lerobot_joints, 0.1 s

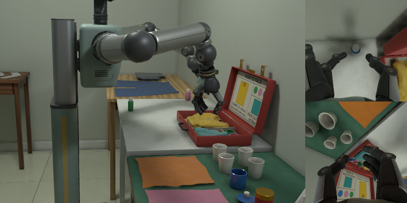R joints 132 82 -121 120 -80 13 -6, 454 -386 975, 20 21 -96, -71 71 1, 34, tips 0 -27 145, 23 25 147, 0 25 146, -23 25 147. L joints 104 38 -122 91 -40 -13 -139, 725 213 888, 58 -11 -81, -18 -98 0, 48, tips 0 34 145, 23 -101 130, 0 -32 147, -23 -99 132. Torso joints 680. Base. Camera -29 -1598 1312, 20 95 -24, 98 -20 3
{"right_j1.pos": 132.1, "right_j2.pos": 82.3, "right_j3.pos": -120.5, "right_j4.pos": 119.6, "right_j5.pos": -80.1, "right_j6.pos": 12.6, "right_j7.pos": -6.4, "right_grip.pos": 27, "right_thumb_x.pos": 0.0, "right_thumb_y.pos": -26.9, "right_thumb_z.pos": 144.7, "right_index_x.pos": 23.0, "right_index_y.pos": 24.9, "right_index_z.pos": 146.5, "right_middle_x.pos": 0.0, "right_middle_y.pos": 24.8, "right_middle_z.pos": 146.2, "right_ring_x.pos": -23.0, "right_ring_y.pos": 25.2, "right_ring_z.pos": 146.5, "left_j1.pos": 104.0, "left_j2.pos": 38.2, "left_j3.pos": -121.7, "left_j4.pos": 90.8, "left_j5.pos": -39.8, "left_j6.pos": -13.5, "left_j7.pos": -139.3, "left_grip.pos": 38, "left_thumb_x.pos": 0.0, "left_thumb_y.pos": 34.1, "left_thumb_z.pos": 144.7, "left_index_x.pos": 23.0, "left_index_y.pos": -101.3, "left_index_z.pos": 130.2, "left_middle_x.pos": 0.0, "left_middle_y.pos": -31.6, "left_middle_z.pos": 146.8, "left_ring_x.pos": -23.0, "left_ring_y.pos": -99.1, "left_ring_z.pos": 132.2, "t1.pos": 680.2, "forward.pos": 0.0, "left.pos": 0.0, "turn_left.pos": 0.0}

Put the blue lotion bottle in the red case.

{"right_j1.pos": 132.1, "right_j2.pos": 82.9, "right_j3.pos": -120.4, "right_j4.pos": 119.6, "right_j5.pos": -80.3, "right_j6.pos": 12.6, "right_j7.pos": -6.4, "right_grip.pos": 27, "right_thumb_x.pos": 0.0, "right_thumb_y.pos": -27.5, "right_thumb_z.pos": 145.0, "right_index_x.pos": 23.0, "right_index_y.pos": 25.0, "right_index_z.pos": 147.0, "right_middle_x.pos": 0.0, "right_middle_y.pos": 24.7, "right_middle_z.pos": 146.3, "right_ring_x.pos": -23.0, "right_ring_y.pos": 25.7, "right_ring_z.pos": 146.7, "left_j1.pos": 103.9, "left_j2.pos": 38.0, "left_j3.pos": -121.7, "left_j4.pos": 90.3, "left_j5.pos": -39.6, "left_j6.pos": -13.4, "left_j7.pos": -139.5, "left_grip.pos": 38, "left_thumb_x.pos": 0.0, "left_thumb_y.pos": 33.6, "left_thumb_z.pos": 144.6, "left_index_x.pos": 23.0, "left_index_y.pos": -103.0, "left_index_z.pos": 128.6, "left_middle_x.pos": 0.0, "left_middle_y.pos": -32.0, "left_middle_z.pos": 146.8, "left_ring_x.pos": -23.0, "left_ring_y.pos": -103.2, "left_ring_z.pos": 128.2, "t1.pos": 680.2, "forward.pos": 0.0, "left.pos": 0.2, "turn_left.pos": 0.0}
